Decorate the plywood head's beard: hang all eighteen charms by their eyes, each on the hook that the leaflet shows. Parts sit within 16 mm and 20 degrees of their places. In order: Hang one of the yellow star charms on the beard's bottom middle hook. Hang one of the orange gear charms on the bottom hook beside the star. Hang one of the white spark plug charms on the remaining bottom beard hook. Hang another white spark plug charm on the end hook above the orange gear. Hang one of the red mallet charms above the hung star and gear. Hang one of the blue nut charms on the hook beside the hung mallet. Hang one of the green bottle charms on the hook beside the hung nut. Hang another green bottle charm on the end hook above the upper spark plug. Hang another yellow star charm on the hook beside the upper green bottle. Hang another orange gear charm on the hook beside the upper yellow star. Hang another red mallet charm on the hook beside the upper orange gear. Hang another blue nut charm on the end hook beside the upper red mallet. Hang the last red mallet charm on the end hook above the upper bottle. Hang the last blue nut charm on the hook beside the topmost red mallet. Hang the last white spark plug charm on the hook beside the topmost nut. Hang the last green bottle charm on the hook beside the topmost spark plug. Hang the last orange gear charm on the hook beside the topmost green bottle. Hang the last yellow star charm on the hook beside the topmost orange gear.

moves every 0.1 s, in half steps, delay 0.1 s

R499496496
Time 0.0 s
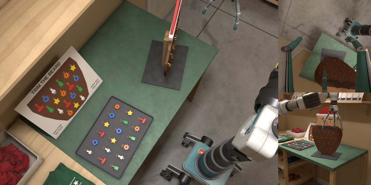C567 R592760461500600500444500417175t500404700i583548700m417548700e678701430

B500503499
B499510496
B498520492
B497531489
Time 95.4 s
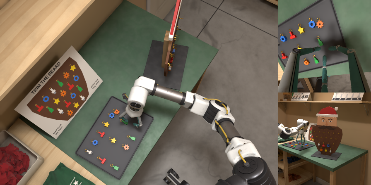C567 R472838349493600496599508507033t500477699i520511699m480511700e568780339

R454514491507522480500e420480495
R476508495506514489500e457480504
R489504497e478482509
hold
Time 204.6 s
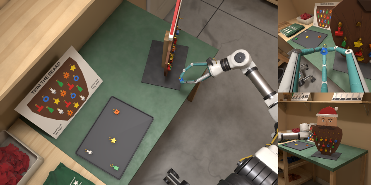C567 R544796396413548493522551583020t500481699i513507699m486507699e643771319

R490450593527518524500
R488460570523516517500
R489468550518514514500
R493480528512510508500
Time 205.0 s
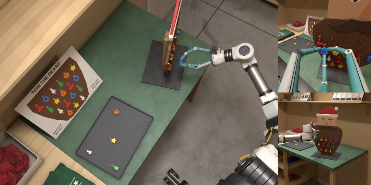C567 R542788413407536508524541588020t500481699i513507699m486507699e637775322

R498488513
R498492504
R499494499501502501500
hold
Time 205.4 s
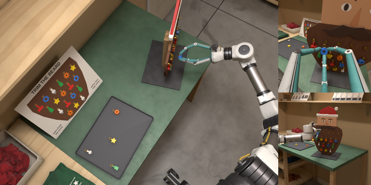C567 R542786416406533513526539589020t500481699i513507699m486507699e636776322

hold
hold
hold
R496498498
R492498500
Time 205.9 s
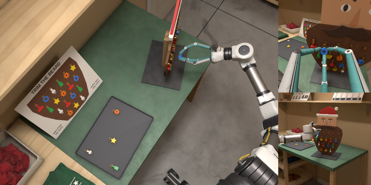C567 R541786416406533513526539589020t500481699i513507699m486507699e636776322

R484500501
R480500502
R477502502
R479502503i491489496m509492496
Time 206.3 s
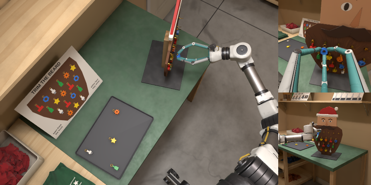C567 R538787417406533513526539589020t500481699i513507699m486507699e634777323

R479504503
R480504502
R482504501
R483502499
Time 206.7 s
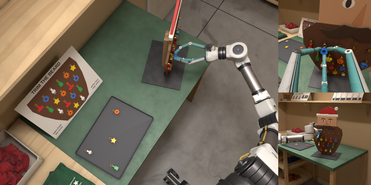C567 R535788418406533513526539589020t500481699i514507699m486507699e632777324

R486502499
R490500498t500509497i493492497m506494497
R494500497t500503499i497497499m502498499
Rt500499500i501500500m499500500
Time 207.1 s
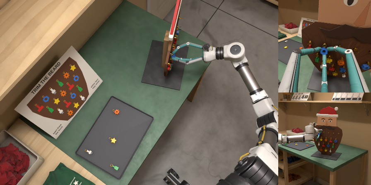C567 R533789418406533513526539589022t500480699i515507699m486507699e631778325

Rt500499500i501501500m499501500
R500498497t500499500i502501500m498501500
Rt500498500i502501500m498501500
Rt500495500i505503500m495503500
Rt500496500i505504500m495504500
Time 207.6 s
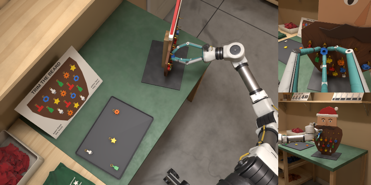C567 R533789419406533513526539589029t500476699i518509699m483509699e631778325

Rt500499500m496503500
Ri502502500
hold
hold
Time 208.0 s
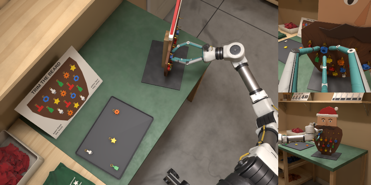C567 R533789419406533513526539589037t500475699i522512699m479512699e631778325

R507494493i499500500
R516490494t500501500i497499500m502499500
R527486491t500505499i492495498m508496498
R536486489t500500501i499499500m501500500
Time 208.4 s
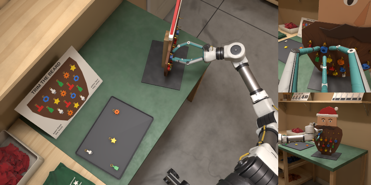C567 R535788418406533513526539589034t500476699i520512699m480512699e632777324

R541490479497498497500t500504500i495497499m505497499
R543496469492496494500t500498501i504502501m496502501
R538510449483494491500
R530524429477492486500m496502501
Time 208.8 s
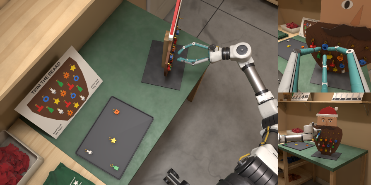C567 R542787415407535511526541588029t500478699i518510699m482510699e638775321

R517540409471490480500
R504548394469490477500
R486556386467492473500
R470558387470494470500
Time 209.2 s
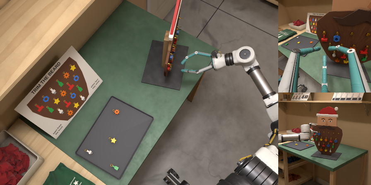C567 R545795399411546500527552581034t500476700i520511699m480512699e646771316

R453558389473496470500
R440556392476498473500
R427550396480500478500
R417546400484502482500
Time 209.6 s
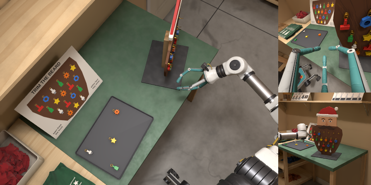C567 R537807380420560490535559573034t500476700i520511699m480512699e649767316

R407540406485502487500e479512516
R402536410485504489500e469522520
R396532416483504491500e458530522
R393530419485506492500
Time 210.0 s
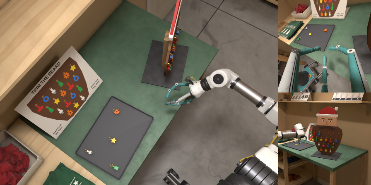C567 R520816362426566485542563565034t500476700i520511699m480512699e645770320

R390530421483506491500
R387532427482504489500
R381530432481504485500
R380530439481504482500e386556536
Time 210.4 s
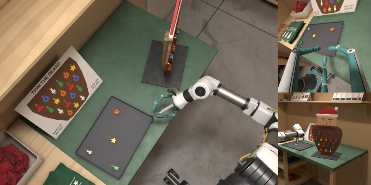C567 R503821350429568481547566558034t500476700i520511699m480512699e631777325

R375528443483504478500e371552536
R374526447484504474500e357544536
R369522451486506470500e342530538
R368520456487508465500e331518534
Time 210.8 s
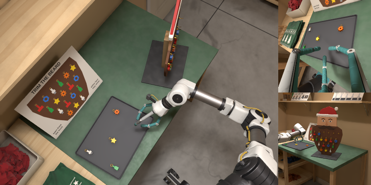C567 R482827341438574475558565550034t500476700i520511699m480512699e607785331

R366516454492510461500e319506530
R365512453494512457500
R365508450498516453500
R367506446501520450500
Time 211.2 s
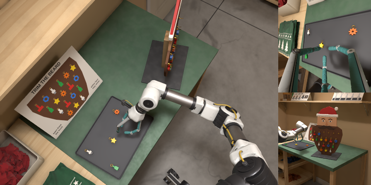C567 R460831333455585473574552542034t500476700i520511699m480512699e573785335

R370506437505526449500
R374508430509530451500e299444461
R386512425515532454500e312442442
R397516423520534457500e328440427
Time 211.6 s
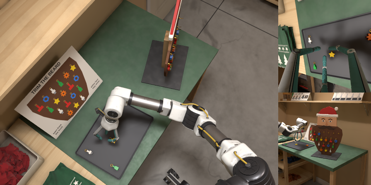C567 R439834323479596479592526530034t500476700i520511699m480512699e538776330

R416518425523532466500e356446422
R431520433522528474500
R452518447521522484500
R468514462516516491500
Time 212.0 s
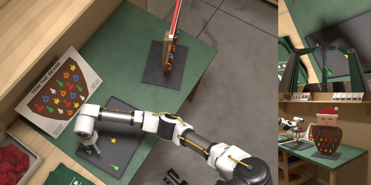C567 R425838311498600495599503513034t500476700i520511699m480512699e516767317

R484508477e466478480
R492504488506504497500e482480492
Re489484499
R499500496
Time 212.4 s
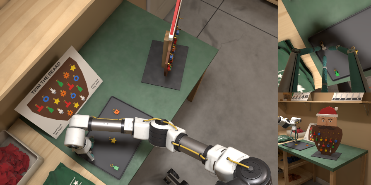C567 R423840309501600500600500509034t500476700i520511699m480512699e512764314

hold
hold
hold
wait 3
R501500499
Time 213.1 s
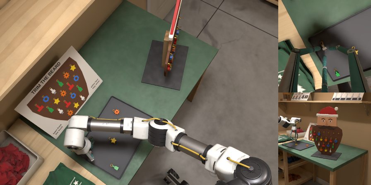C567 R423840309500600500600500509034t500476700i520511699m480512699e512764314

hold
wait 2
R500502497500502500500
R500508497
R500518497
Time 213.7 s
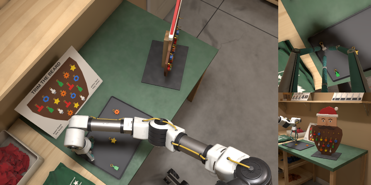C567 R423841309500600500600500508034t500476700i520511699m480512699e512764314

R500526497
R500528497501500501500
R500526497t500503500i498499500m502499500
R502518496t500505500i496498500m504498500
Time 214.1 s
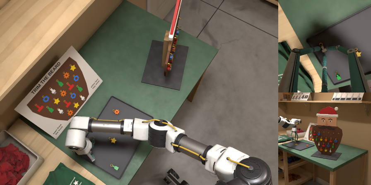C567 R423846309500600500600500508031t500478700i519511699m481511699e512766313

R502514496t500505500
Rt500505500i496498500m504498500
Rt500505500i496498500m504498500
Rt500505500m504498500
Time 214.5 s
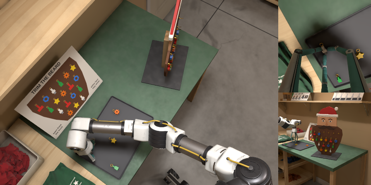C567 R423847309500600500600500508020t500485700i515508699m485509699e512766313

Rt500505500i500501500m504498500
Rt500502499i497499499m502499499
Rt500505497i492495497m506496497
Rt500507497i489492496m509495496
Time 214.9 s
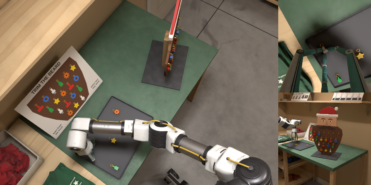C567 R423847309500600500600500508015t500488698i514509699m489506698e512766313

Rm508496497
hold
Ri490493496m507498498
hold
hold
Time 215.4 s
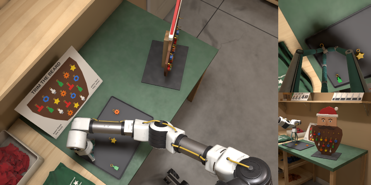C567 R423847309500600500600500508014t500488698i514509699m489506698e513766313

R500492497
R500484497
R500476497
R501468499
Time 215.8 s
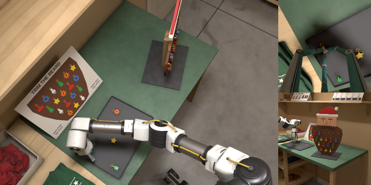C567 R423846309500600500600500508014t500488698i514509699m489506698e513766313

R511462506494500503500
R523458517487498504500
R541458533478496509500
R561458547471492516500
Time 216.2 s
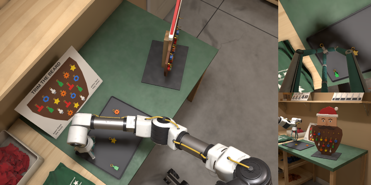C567 R427838312496600492599505510014t500488698i514509699m489506698e518767319

R585462558465490527500e632556577
R605466564463488536500e666570573
R623472564468488545500e694576559
R634476562475488550500e709572542
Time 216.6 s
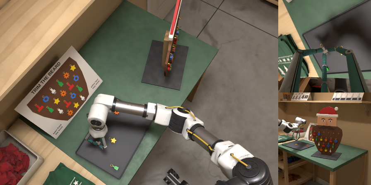C567 R441833320479594473596525513014t500488698i514509699m489506698e544778332

R639478555482492552500e717562522
R639480549489496550500e715548502
R638478545494500546500i490492496m507499498e709532486
R637474543499504544500e701516474
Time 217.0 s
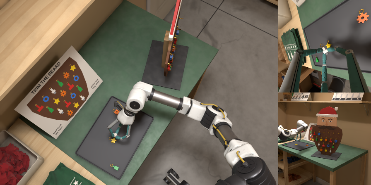C567 R463829330454581465584553513014t500488698i514509699m489506698e582787334

R634470546502506538500e690500468
R631466549507508534500e679484462
R626464553508508530500
R623462555510508526500
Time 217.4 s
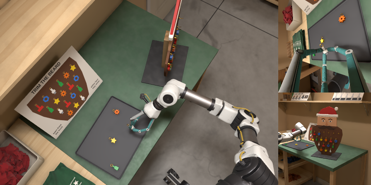C567 R487822340434569471569571511014t500488698i514509699m489506698e613785328

R620460561513508520500
R617460564515508516500
R614460569514504512500e598452465
R611462572512502510500
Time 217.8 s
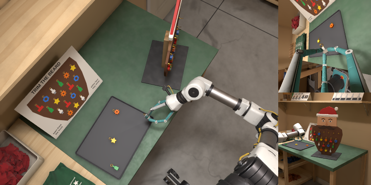C567 R505816351427565478563576514014t500488698i514509699m489506698e635776323

R610462576511500509500
R607462579512498508500
R604460581511496509500
R604458584512496510500
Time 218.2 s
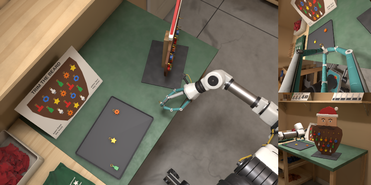C567 R524809365424562482559578520014t500488698i514509699m489506698e645770319

R598456590513498515500
R590454593515500516500
R580454600517504519500
R567454607522508521500
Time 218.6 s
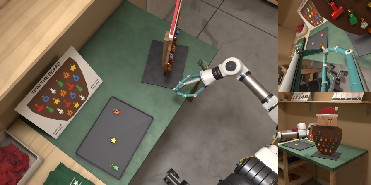C567 R541801385417554488550582528014t500488698i514509699m489506698e647768317

R553456614526512522500
R540458618530514521500
R524460621532518520500
R513462621532520517500
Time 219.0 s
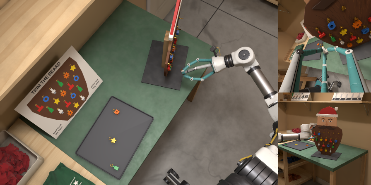C567 R547793407410544503542583538014t500488698i514509699m489506698e643771320

R500466613532520514500
R494470600529518511500
R489474577525514507500
R490480555518510505500
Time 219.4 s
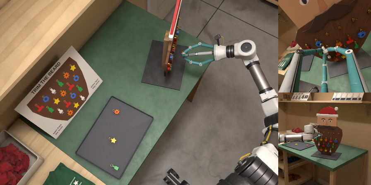C567 R546789424408537517540579546014t500488698i514509699m489506698e635774325

R493486531511508503500
R497490514507504502500i489493496
R498494504
hold
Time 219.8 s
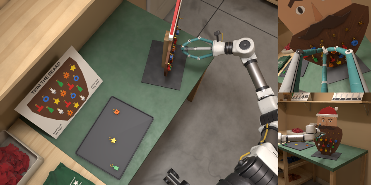C567 R545787429408534521540577549014t500488698i514509699m489506698e633774326

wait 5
R499494496
hold
hold
Rt500505499m506499499
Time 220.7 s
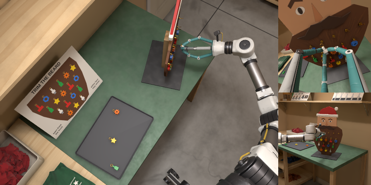C567 R545787429409534522540577550014t500488698i514509699m489506698e633774326

hold
hold
R496496496
R492498497
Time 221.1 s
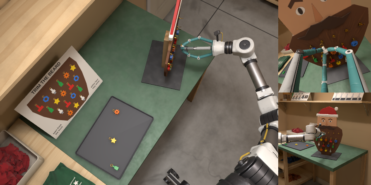C567 R545787429409534522540577550014t500488699i514509699m489506699e633774326

R486500499
R480500502
R479502503
R477504502
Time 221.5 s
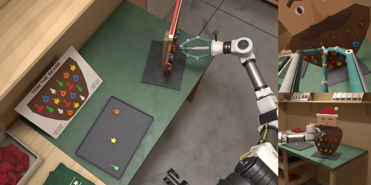C567 R542787430408534521540577550014t500488699i514509699m489506699e631774327

R479504500
R479504500
R482504501
R483504499
